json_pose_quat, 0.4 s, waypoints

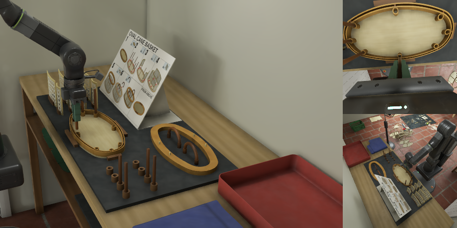R 374 -102 99, 0 -1 -100, -3 -100 1, 9. Base. Camera -58 -1510 824, 45 78 -44, 87 -49 4
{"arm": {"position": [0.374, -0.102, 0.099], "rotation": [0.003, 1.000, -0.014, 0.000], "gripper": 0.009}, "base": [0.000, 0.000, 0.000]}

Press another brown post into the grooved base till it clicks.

{"arm": {"position": [0.375, -0.101, 0.092], "rotation": [0.001, 1.000, -0.015, 0.000], "gripper": 0.000}}
